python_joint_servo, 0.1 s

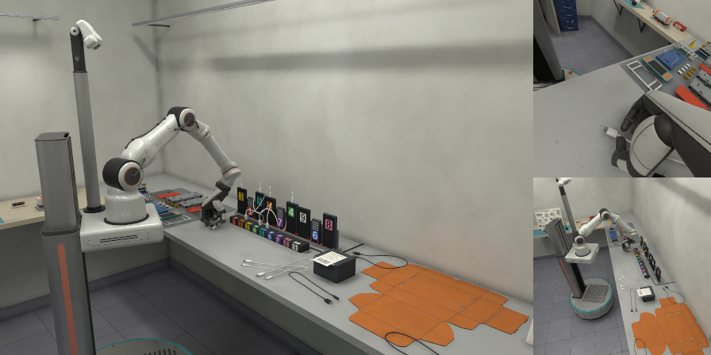R joints -31 52 87 -140 -66 83, 485 308 786, 7 -32 -95, -69 67 -28, 3, tips 24 49 154, 25 85 157, 9 61 104, -14 57 94, -31 56 84. Torso joints 577. Base. Camera 18 -1691 1538, 34 91 -24, 94 -35 -1
arm.servo_j([-0.548, 0.913, 1.519, -2.440, -1.158, 1.454])
arm.gripper.move(0.003)
arm.move_thumb(0.024, 0.049, 0.154)
arm.move_index(0.025, 0.085, 0.157)
arm.move_middle(0.009, 0.061, 0.104)
arm.move_ring(-0.014, 0.057, 0.094)
arm.move_little(-0.031, 0.056, 0.084)
torso.move(0.577)
base.move(0.000, 0.000, 0.000)

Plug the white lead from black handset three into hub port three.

arm.servo_j([-0.548, 0.920, 1.516, -2.440, -1.154, 1.451])
arm.move_index(0.025, 0.084, 0.156)
arm.move_middle(0.008, 0.061, 0.106)
arm.move_little(-0.030, 0.056, 0.084)
